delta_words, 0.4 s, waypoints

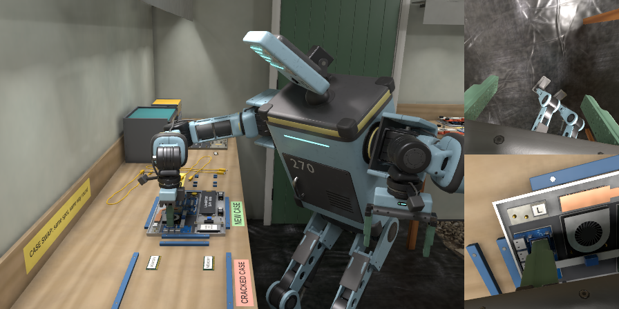R -183 564 1167, -1 100 0, -2 0 100, 0. L 364 439 809, 0 100 0, -94 0 35, 110. Base. Camera 591, 0 28 96, 100 -1 0

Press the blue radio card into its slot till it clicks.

R down 13 tipaway 0 open 1 L right 0 B500500500
